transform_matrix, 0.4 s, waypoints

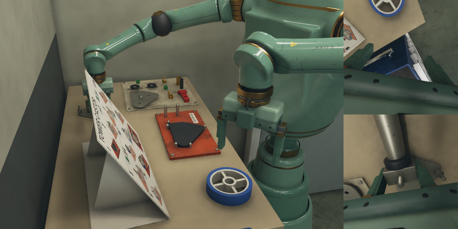R 567 -420 27, 0 -1 -100, 96 -28 0, 56. L 451 287 217, -1 1 -100, -49 87 1, 110. Base. Camera 877 729 625, -42 -77 -47, -88 48 0
right matrix: 0.278 0.960 0.000 0.567 0.960 -0.278 -0.007 -0.420 -0.007 0.002 -1.000 0.027; gripper: 0.056
left matrix: -0.870 -0.492 -0.006 0.451 -0.492 0.870 0.007 0.287 0.001 0.009 -1.000 0.217; gripper: 0.110
base: 0.000 0.000 0.000

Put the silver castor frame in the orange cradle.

right matrix: 0.270 0.963 0.000 0.567 0.963 -0.270 0.001 -0.420 0.001 0.000 -1.000 0.067; gripper: 0.046
left matrix: -0.872 -0.489 -0.006 0.451 -0.489 0.872 0.000 0.287 0.005 0.003 -1.000 0.217
